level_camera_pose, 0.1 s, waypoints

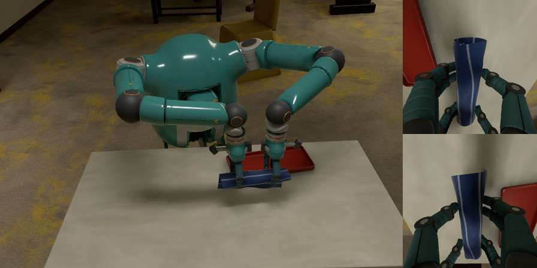R 69 807 932, 3 100 1, -5 0 100, 38, tips 0 -28 146, 12 27 147, -12 27 147. L 180 809 935, -3 100 0, 5 0 -100, 38, tips 0 28 146, 12 -27 147, -12 -28 147. Base. Camera 1721, -3 56 83, 100 6 0
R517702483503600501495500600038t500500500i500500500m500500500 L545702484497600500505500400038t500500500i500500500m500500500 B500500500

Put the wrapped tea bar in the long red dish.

R524702493503600501492500600024t500516495i500488497m500488497 L551702495497600500509500400024t500485496i500513497m500514497
